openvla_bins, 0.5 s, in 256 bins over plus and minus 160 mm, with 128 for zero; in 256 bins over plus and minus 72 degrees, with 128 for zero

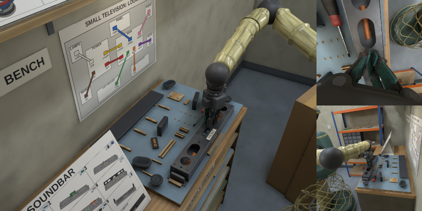R 221 64 1214, 1 78 62, 52 52 -67, 8. Base. Camera 897, -1 -78 -62

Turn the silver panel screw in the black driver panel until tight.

128 122 135 129 208 191 0 128 128 128
